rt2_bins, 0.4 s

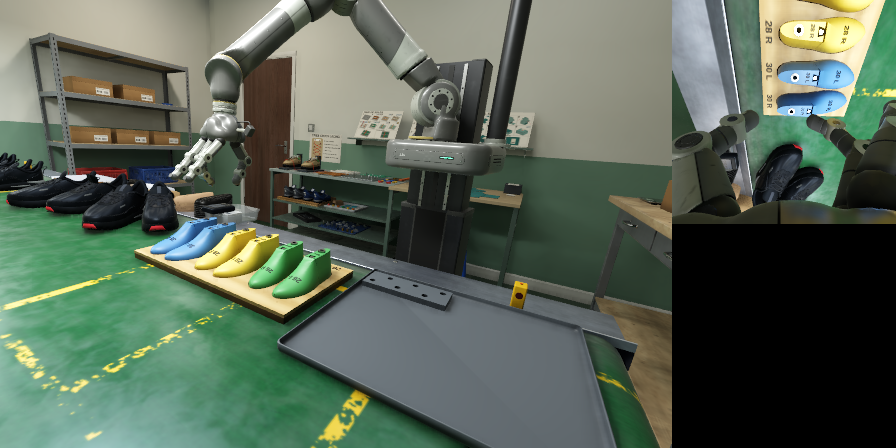R 493 -406 192, 5 0 -100, 99 9 5, 62, tips 0 -45 168, 30 125 157, 0 40 169, -30 123 159. Base. Camera 1006 359 317, -78 -57 -26, -60 80 7

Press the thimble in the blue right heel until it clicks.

0 97 149 161 128 127 128 154 128 128 128 128 128 128 128 128 128 128 128 128 128 128 128
